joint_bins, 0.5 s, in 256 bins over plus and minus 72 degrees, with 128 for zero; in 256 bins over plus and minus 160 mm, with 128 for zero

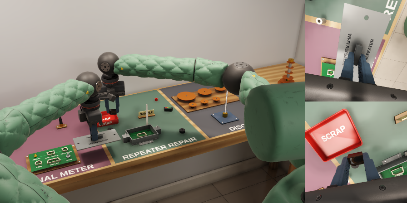R joints 95 30 -93 67 -86 91 -109, 986 -209 858, -1 0 -100, -55 -83 0, 29. L joints 102 19 -101 84 -79 84 136, 856 -40 866, 0 0 -100, -96 29 0, 11. Torso joints 476. Camera -88 461 1560, 68 -56 -47, -64 -76 -2

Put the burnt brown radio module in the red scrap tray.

126 117 128 106 127 127 129 0 128 128 128 128 128 128 128 0 128
